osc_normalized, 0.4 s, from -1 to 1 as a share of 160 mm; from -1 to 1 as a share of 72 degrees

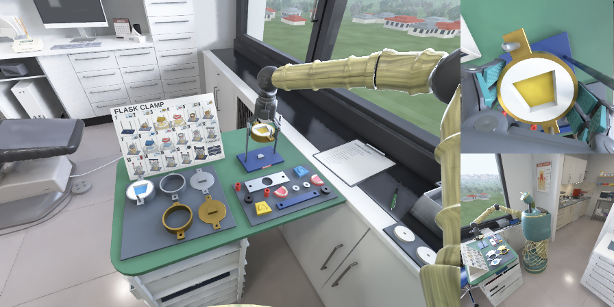R 851 -210 152, 1 0 -100, -30 -95 -1, 99. Base. Head -5 40. Camera 135 -8 655, 76 -7 -64, -9 -100 0

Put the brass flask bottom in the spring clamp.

[-0.011, -0.012, -0.400, 0.009, 0.001, 0.000, -0.59, 0.000, 0.000, 0.000, 0.000, 0.000]
